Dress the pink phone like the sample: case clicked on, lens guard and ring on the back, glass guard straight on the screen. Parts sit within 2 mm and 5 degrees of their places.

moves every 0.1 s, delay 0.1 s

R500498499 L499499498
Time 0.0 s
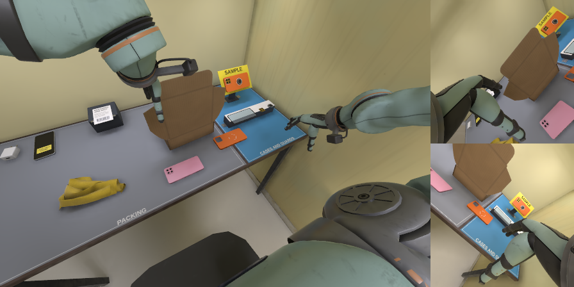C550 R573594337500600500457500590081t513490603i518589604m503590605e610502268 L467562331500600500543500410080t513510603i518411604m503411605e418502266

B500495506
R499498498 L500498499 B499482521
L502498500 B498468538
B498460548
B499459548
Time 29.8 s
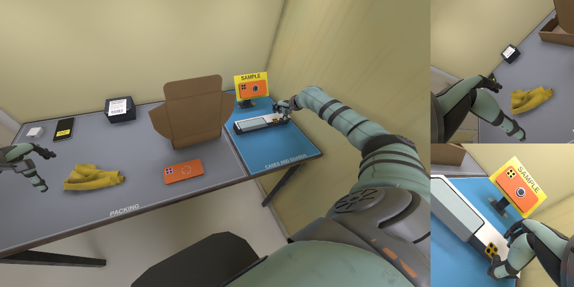C550 R583627400500600500468500595025t513513590i513566591m505537562e608574307 L401590301500600500543500410080t513510603i518411604m503410605e370546217

R500511499
R500509500
R500506499
R500505498
hold
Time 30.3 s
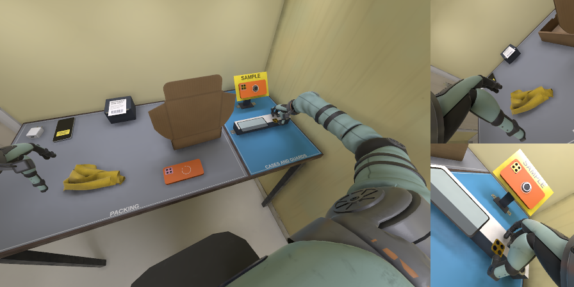C550 R583633400500600500468500595025t513513590i513566591m505537562e606577308 L401590301500600500543500410080t513510603i518411604m503410605e370546216

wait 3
R500499499
R500500499
hold
R500500499t500504500i500495501
hold
hold
Rt501502500i501495500
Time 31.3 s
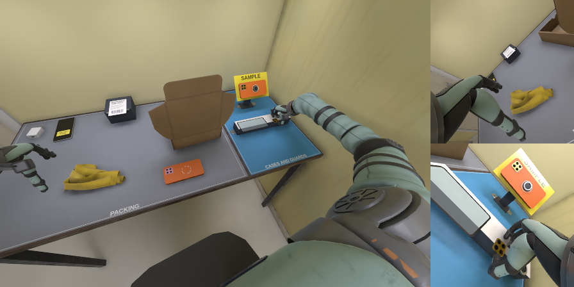C550 R583634400500600501468499595022t513516590i514563591m505537562e606578308 L401590301500600500543500410080t513510603i518411604m503410605e370546217

Ri501495500
Rt501501500
Rt500503500i500496501
Rt500504500i500496501
Rt500504500i500496501
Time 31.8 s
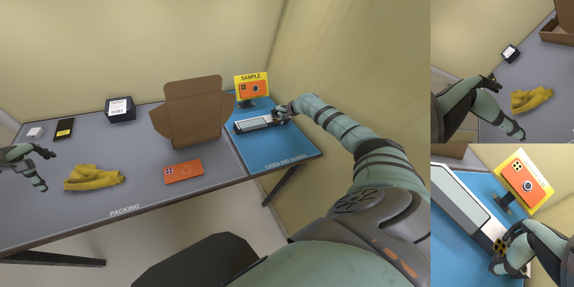C550 R583634400500600500468500595015t514519590i514556591m505537562e606578308 L401590301500600500543500410080t513510603i518411604m503410605e370546217

Rt501504500i500500501
Rt500500499i500499500
Rt500503499i501496499m500500498
Rm500500497
Rt500503499
Ri500495499m500500497
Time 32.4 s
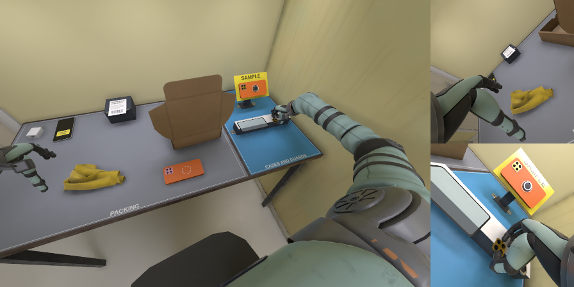C550 R583634400500600500469500595013t514521591i515556592m505537560e606578308 L401590301500600500543500410080t513510603i518411604m503410605e370546217

Rm500500497
hold
R500499499m500500497
R500497498
R500494498
R500491499i501495498m500501498
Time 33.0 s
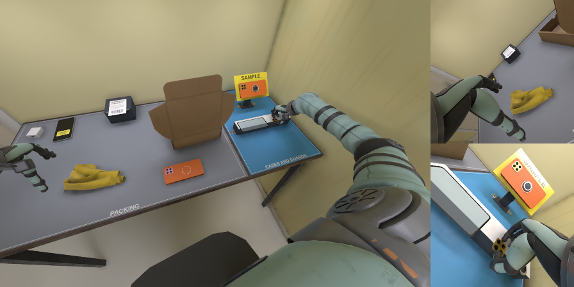C550 R583633400500600500468500595013t514521591i514556592m505537556e606577308 L401590301500600500543500410080t513510603i518411604m503410605e370546217

R499485498
R498478497
R491479491
R479487481
R470495472
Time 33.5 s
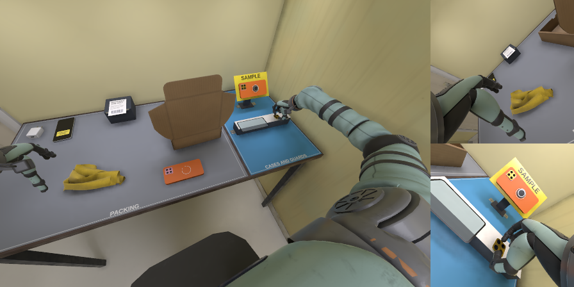C550 R581626398500600500469500595013t514521591i514556592m505538554e609573306 L401590301500600500543500410080t513510603i518411604m503410605e370546216

R464498466
R460500464
R460500463
R460500463
R460501463
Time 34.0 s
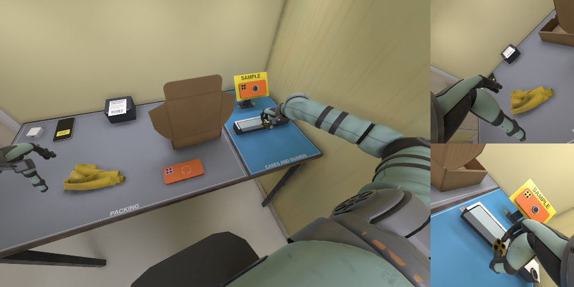C550 R559625379501600501469499595013t514521591i514556592m505538554e614570301 L401590301500600500543500410080t513510603i518411604m503410605e370546217

R460501464
R460500464
R459500465
R458500467
R456499470
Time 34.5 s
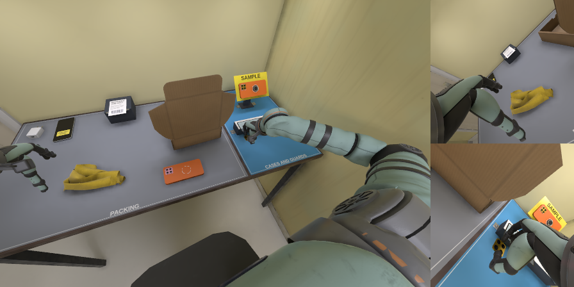C550 R536626360500600501469499595013t514521591i514556592m505538554e609580303 L401590301500600500543500410080t513510603i518411604m503410605e370546217

R454499473
R452500476
R451500479
R450500482
R450500483
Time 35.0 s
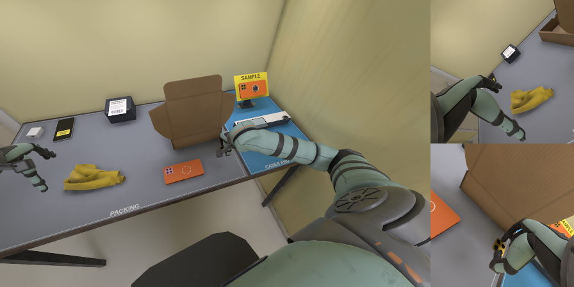C550 R510627346500600500469500595013t514521591i514556592m505538554e587596311 L401590301500600500543500410080t513510603i518411604m503410605e370546217

R450500483
R450500483
R450500483
R451500483
R452500483
